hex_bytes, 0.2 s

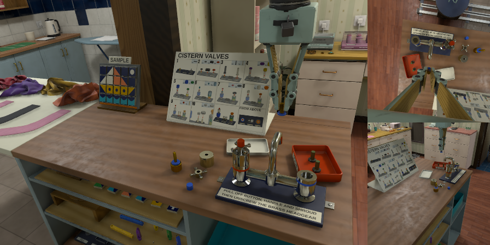R 238 314 687, 1 100 2, -89 0 46, 10. Camera 1399, -5 46 89, 99 10 0

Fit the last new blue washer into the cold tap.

9B76BB852800800800FF7
